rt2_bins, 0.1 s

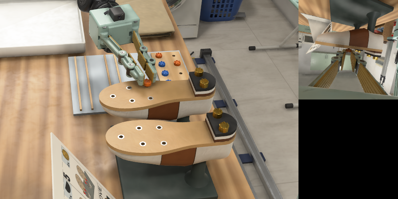R 617 -145 1052, -25 96 -12, -97 -25 0, 20. Base. Camera 818 810 1737, -17 -77 -62, -98 18 5

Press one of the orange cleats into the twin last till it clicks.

0 128 128 127 128 128 128 240 128 128 128
